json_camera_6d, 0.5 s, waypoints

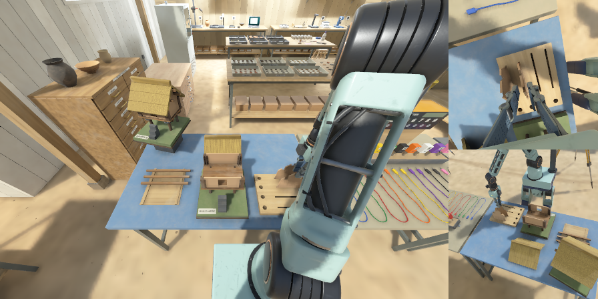R 343 102 695, 0 69 72, -1 72 -69, 23. Base. Head 0 47. Camera 721, 0 -69 -73
{"arm": {"position": [0.343, 0.102, 0.695], "rotation": [1.000, 0.003, -0.009, -0.009, 0.720, -0.694], "gripper": 0.023}, "base": [0.000, 0.000, 0.000], "head": [0.001, 0.816]}

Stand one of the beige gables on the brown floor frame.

{"arm": {"position": [0.343, 0.126, 0.719], "rotation": [1.000, -0.002, -0.002, 0.000, 0.728, -0.685], "gripper": 0.023}, "base": [0.000, 0.000, -0.001], "head": [-0.009, 0.816]}
